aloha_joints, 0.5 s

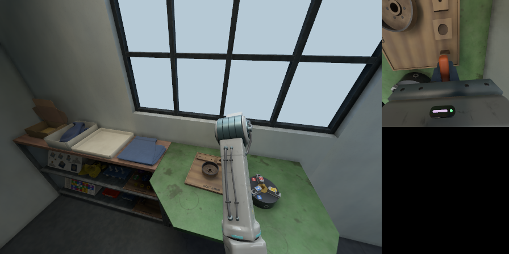R joints 6 48 -29 79 25 59 77, 617 -243 111, 0 0 -100, 89 -45 0, 15. Torso joints 522. Base. Camera 12 137 735, 84 -13 -53, -15 -99 0
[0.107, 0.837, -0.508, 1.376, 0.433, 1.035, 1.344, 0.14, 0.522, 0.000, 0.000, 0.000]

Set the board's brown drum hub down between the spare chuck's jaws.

[0.112, 0.851, -0.502, 1.379, 0.439, 1.020, 1.339, 0.29, 0.522, 0.000, 0.000, 0.000]
